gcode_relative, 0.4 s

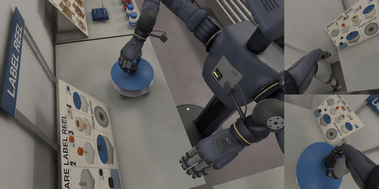R 443 -249 150, -1 -1 -100, 91 41 -1, 52, tips 15 13 124, 21 80 126, 4 80 125, -13 81 122, -27 82 110. L 456 231 284, 0 0 -100, -100 0 0, 96, tips 15 12 123, 21 -106 124, 4 -106 125, -13 -107 122, -28 -104 102. Base. Camera 702 268 833, -28 -45 -85, -89 45 6

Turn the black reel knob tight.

T1 G91 G1 X0.5 Y-1.0 Z-0.3 A0.1 B0.3 C38.8 S52.0
